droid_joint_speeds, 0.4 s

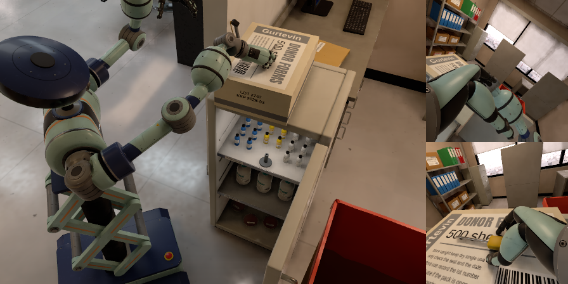R joints 108 -8 -81 38 54 -70 109, 781 78 1205, 50 49 -71, 71 -70 1, 31, tips 15 14 124, 15 76 125, 6 44 74, -10 40 66. L joints 96 39 -23 97 -85 86 -95, 463 137 1420, -7 -92 -38, -100 8 -1, 96, tips 15 12 123, 21 -106 124, 4 -106 125, -13 -107 122. Torso joints 343. Camera 208 -994 2038, 21 64 -74, 95 -32 -1

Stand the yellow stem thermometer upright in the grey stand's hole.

[0.00, 0.00, 0.00, 0.00, 0.00, 0.00, 0.00, 0.76, -0.001, 0.007, 0.000, 0.000, -0.001, 0.000, 0.000, 0.000, 0.000, 0.000, 0.000, 0.003, 0.00, 0.00, 0.00, 0.00, 0.00, 0.00, 0.00, 0.00, 0.000, 0.000, 0.000, 0.000, 0.000, 0.000, 0.000, 0.000, 0.000, 0.000, 0.000, 0.000, 0.000]
